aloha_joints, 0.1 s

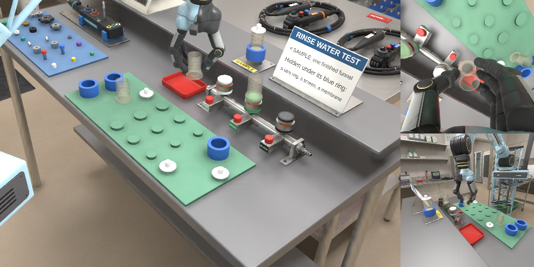R joints 27 48 26 87 -22 52 -98, 798 -125 1010, -1 4 -100, -23 97 4, 35, tips 0 -28 176, 30 23 178, 0 30 178, -30 23 178. Torso joints 597. Camera -231 -595 1626, 73 32 -60, 42 -91 4
[0.478, 0.829, 0.454, 1.521, -0.376, 0.900, -1.718, 0.23, 0.000, -0.028, 0.176, 0.030, 0.023, 0.178, 0.000, 0.030, 0.178, -0.030, 0.023, 0.178, 0.597]

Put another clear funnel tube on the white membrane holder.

[0.498, 0.883, 0.451, 1.389, -0.378, 0.972, -1.778, 0.13, 0.000, -0.023, 0.175, 0.030, 0.023, 0.178, 0.000, 0.023, 0.177, -0.030, 0.023, 0.178, 0.597]
